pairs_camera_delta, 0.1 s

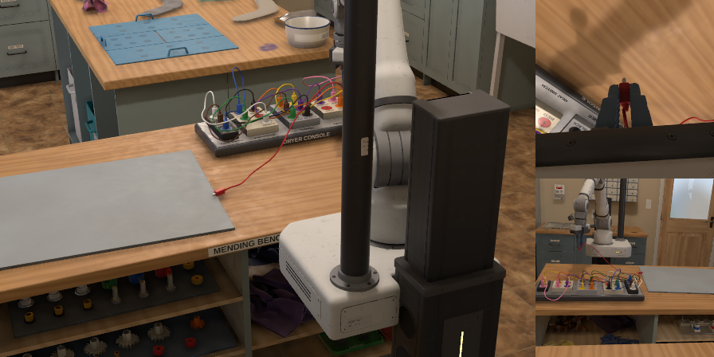R 206 -223 2144, 5 91 41, -38 40 -83, 11. Base. Camera 937, -2 -90 -44

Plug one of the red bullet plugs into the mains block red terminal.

position x=+22 y=-18 z=+38 rotation rx=+2.5 ry=+1.5 rz=+5.9 grip=-11
